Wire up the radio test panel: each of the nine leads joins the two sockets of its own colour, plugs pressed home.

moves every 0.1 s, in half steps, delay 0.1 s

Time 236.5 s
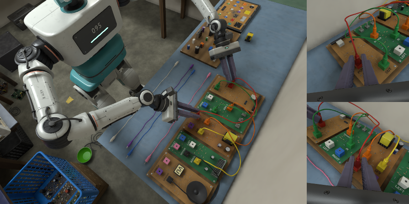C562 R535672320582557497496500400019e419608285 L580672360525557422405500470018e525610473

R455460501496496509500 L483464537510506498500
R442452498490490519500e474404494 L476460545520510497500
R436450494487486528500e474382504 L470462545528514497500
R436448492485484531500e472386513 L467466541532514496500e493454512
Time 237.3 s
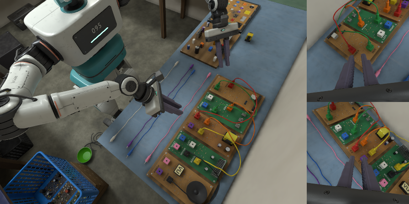C562 R512653317563578498512487402019e407576285 L569659375518578440402513486018e521596481

R423476482486484533500 L450494529533514494500
R421486483486484533500 L448498530531514494500
R419494481486484533500 L446502530532516496500e500470484
R418498480487484530500 L446504530534516495500
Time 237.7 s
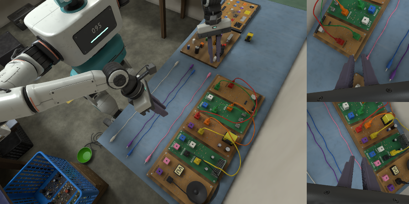C562 R496647313544590495527481406019e400570286 L558657382517590459402519501018e521591480

R418502480487486530500 L446504530534514495500
R418506480486486533500e487482507 L444508531532514496500
R421510481486484533500 L446510530531516494500
R421512481485484531500 L446510530533516494500
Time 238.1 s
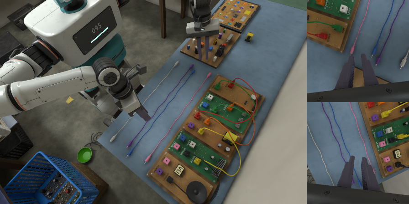C562 R478647309524597489542480412019e395567286 L546658388517597480404520517018e521585475

R423516481485486531500 L447510528534516495500
R425520480485486531500 L447514528532514496500
R425526482488486532500 L450518529532514496500e502474450
R428532483488486532500 L451522527534516495500
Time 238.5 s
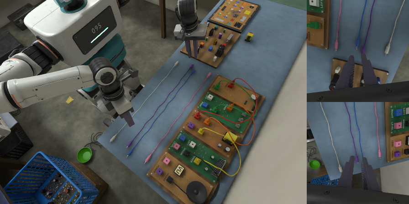C562 R461651305504598480557481420019e393566287 L535661395520598502407518533018e522580467

R432540484485486531500 L453524524533516494500
R438546485485484531500e528514497 L456530524531514494500
R445552485487484530500e537528493 L462534522532514496500
R449560486487486530500e548534494 L466538519532514496500
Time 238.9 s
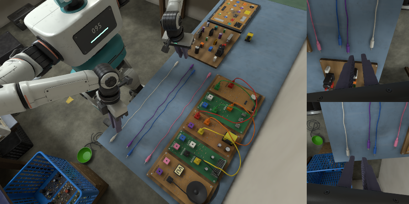C562 R446659301484594469569488428019e397567287 L525666400526594523413513547018e523576453

R458562490487488528500e554546494 L470538514530514495500
R471556493488488524500e553548497 L478534512526512496500
R480546495492490518500 L485528506520510497500
R487536497495494512500 L491522504514506498500
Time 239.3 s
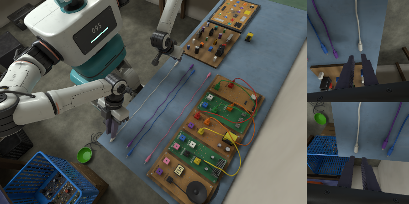C562 R437672299469585458577497437019e408576286 L518674404533585541419504558018e523578436

R494524500498496507500 L495514503508504500500
R498510500499498502500 L496506501
hold
L500500500
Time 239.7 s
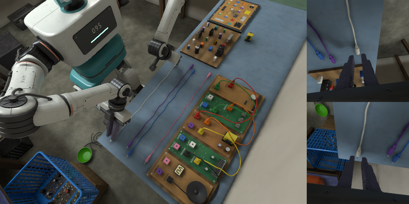C562 R435677298465582454580500439019e413580287 L517677405535582546421500561018e522581430

hold
hold
R500518500500502500500 L500518500
R500534500e509530494 L500536502
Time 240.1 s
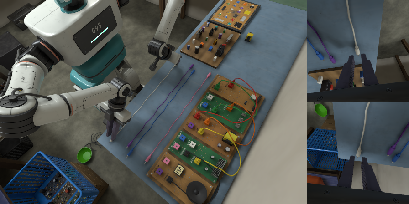C562 R435677298465582454580500439019e413580286 L517677405535582545421500561018e522581430

R500534500e506538490 L500536502
R500524500e499530490 L500522500
R500512500 L500510500
hold
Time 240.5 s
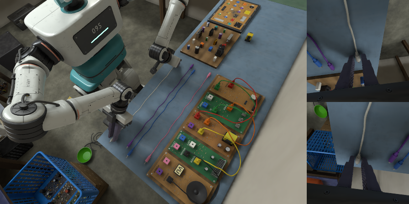C562 R435684298465582455579500439019e414587285 L517683405535582546421500561018e523585428

hold
R500500500500500500481 L500500498500500500482
hold
hold
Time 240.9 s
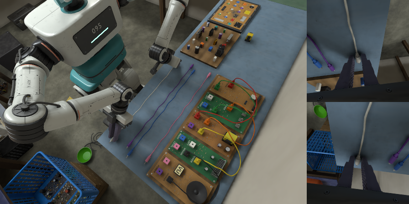C562 R435684298465582455579500439019e414587285 L517684405535582545421500561018e523585428

hold
hold
hold
R500496500 L500496500
R502472501502500500500 L500472498
